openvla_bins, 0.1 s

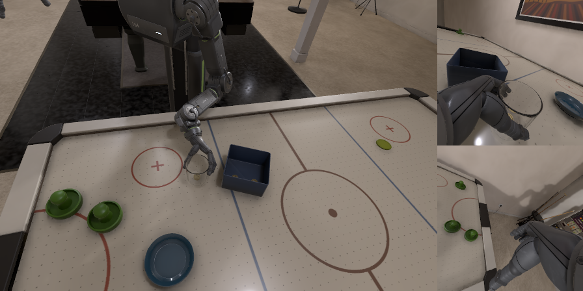R -429 -305 470, -9 65 75, -50 63 -60, 81, tips 13 -10 103, 18 89 104, 3 90 105, -11 90 102, -24 88 86. L -71 81 731, -26 95 -17, -97 -24 10, 74, tips 13 5 104, 17 -83 105, 3 -81 105, -10 -79 102, -23 -79 90. Camera 666, 9 -65 -75

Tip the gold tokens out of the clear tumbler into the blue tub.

128 128 128 128 128 128 255 128 128 128 128 128 128 128 128 128 128 128 128 128 128 128 128 128 128 128 128 128 173 128 122 127 128 131 128 128 130 128 128 128 128 128 128 128
